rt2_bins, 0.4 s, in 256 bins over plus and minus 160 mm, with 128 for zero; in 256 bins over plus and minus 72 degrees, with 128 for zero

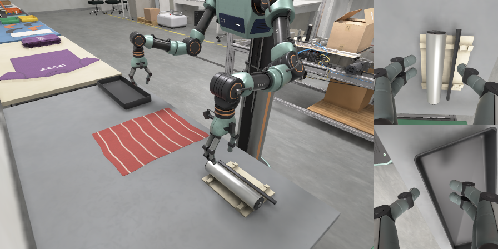R 577 -178 107, 4 0 -100, 100 -1 4, 49, tips 0 -36 145, 12 30 146, -12 30 146. L 488 567 124, 0 0 -100, -97 -25 0, 66, tips 0 44 146, 12 -39 147, -12 -39 147. Base. Camera 821 1077 620, -32 -78 -54, -92 39 -1

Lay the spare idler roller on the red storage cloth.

0 128 128 128 128 128 128 170 128 131 128 128 128 128 128 128 128 118 165 101 128 128 129 125 128 127 128 128 127 128 128 127 128 128 128 128
